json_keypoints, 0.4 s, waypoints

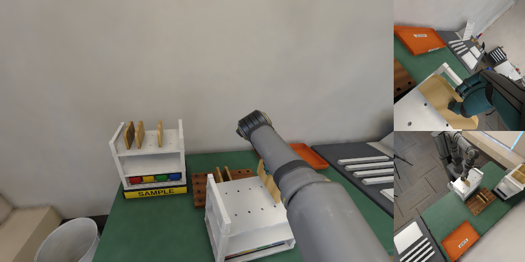R 372 -137 1060, 1 -1 -100, 10 -100 1, 8, tips 13 27 104, 18 48 105, 3 48 105. Base. Camera 28 148 1438, 85 -10 -52, -12 -99 0
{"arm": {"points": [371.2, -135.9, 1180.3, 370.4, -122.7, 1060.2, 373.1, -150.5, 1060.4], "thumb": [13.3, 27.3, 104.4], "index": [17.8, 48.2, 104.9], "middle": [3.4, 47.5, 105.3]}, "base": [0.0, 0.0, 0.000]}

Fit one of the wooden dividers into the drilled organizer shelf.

{"arm": {"points": [356.4, -136.3, 1175.7, 355.4, -126.9, 1055.6, 357.4, -146.8, 1055.7], "thumb": [13.6, 34.7, 102.3], "index": [17.3, 43.8, 104.0], "middle": [3.6, 43.4, 103.5]}, "base": [0.1, -0.3, 0.000]}
